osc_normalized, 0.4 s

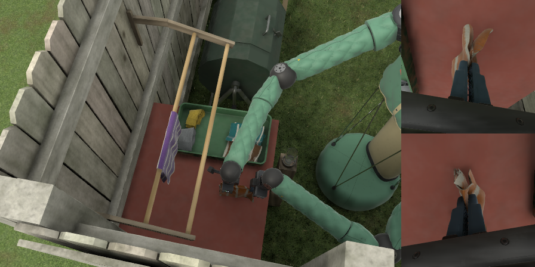R 951 148 150, 7 -3 -100, -37 -93 1, 3. L 846 191 153, 32 -15 -94, 38 93 -2, 4. Base. Camera 1044 626 1820, -2 -42 -91, -97 21 -8

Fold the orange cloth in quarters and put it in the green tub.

[0.003, -0.010, 0.018, -0.004, -0.004, -0.006, 1.00, 0.004, -0.010, 0.019, 0.000, 0.000, 0.000, 1.00, 0.000, 0.000, 0.000]
